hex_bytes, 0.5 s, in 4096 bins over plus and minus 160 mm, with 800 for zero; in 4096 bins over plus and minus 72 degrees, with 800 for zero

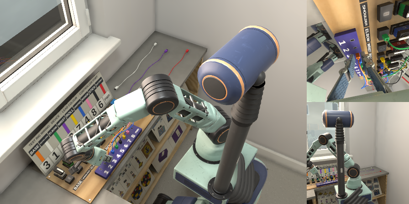R -189 1124 718, 24 86 44, -87 -1 48, 20. Base. Camera 1187, 0 74 67, 100 0 0

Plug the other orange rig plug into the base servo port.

49F82C4FE8027E562FCA2800800800
